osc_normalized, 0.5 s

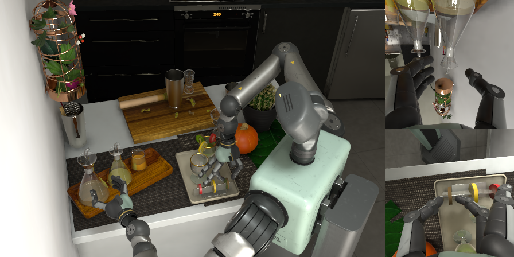R 366 -170 79, -16 14 -98, 66 75 0, 23, tips 0 -22 144, 23 96 135, 0 19 147, -23 103 129. L 648 203 171, 94 -35 -5, 35 94 0, 63, tips 0 41 145, 23 -40 146, 0 -39 146, -23 -39 146. Base. Camera -203 923 1403, 42 -62 -66, -82 -57 2

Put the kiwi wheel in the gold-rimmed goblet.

[-0.004, 0.002, -0.073, 0.000, 0.000, 0.000, 0.63, 0.000, 0.000, 0.000, 0.000, 0.000, 0.000, 0.000, 0.000, 0.000, 0.000, 0.000, 0.000, 0.000, 0.000, 0.000, 0.000, 0.000, 0.000, 0.00, 0.000, 0.000, 0.000, 0.000, 0.000, 0.000, 0.000, 0.000, 0.000, 0.000, 0.000, 0.000, 0.000, 0.000, 0.000]
